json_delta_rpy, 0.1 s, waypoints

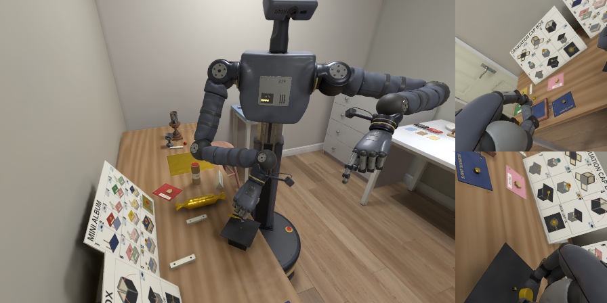R 456 -66 110, -7 -24 -97, 97 -25 -1, 4, tips 15 34 124, 15 61 125, 7 45 63, -10 43 56, -22 41 51. L 453 259 333, 24 4 -97, -75 64 -16, 0, tips 33 -78 95, 29 -110 121, 5 -40 64, -9 -38 59, -21 -38 54. Base. Camera 1036 -13 711, -85 -17 -49, -19 98 0

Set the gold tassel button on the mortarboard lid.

{"right": {"position": {"x": 10.8, "y": -3.0, "z": -15.0}, "rotation": {"roll": 0.0, "pitch": 0.0, "yaw": 0.2}, "grip": 0.00, "thumb": {"thumb_x": 0.9, "thumb_y": 9.2, "thumb_z": -2.9}, "index": {"index_x": 1.2, "index_y": -8.7, "index_z": -2.9}, "middle": {"middle_x": 0.0, "middle_y": 0.1, "middle_z": 0.0}, "ring": {"ring_x": -0.3, "ring_y": -0.6, "ring_z": 0.2}, "little": {"little_x": 0.5, "little_y": -0.4, "little_z": 0.7}}, "left": {"position": {"x": -0.4, "y": -0.3, "z": 0.0}, "index": {"index_x": -0.1, "index_y": -0.6, "index_z": 0.0}, "middle": {"middle_x": 0.0, "middle_y": 0.1, "middle_z": 0.0}, "ring": {"ring_x": 0.0, "ring_y": 0.1, "ring_z": -0.1}, "little": {"little_x": -0.4, "little_y": 0.7, "little_z": 0.7}}}
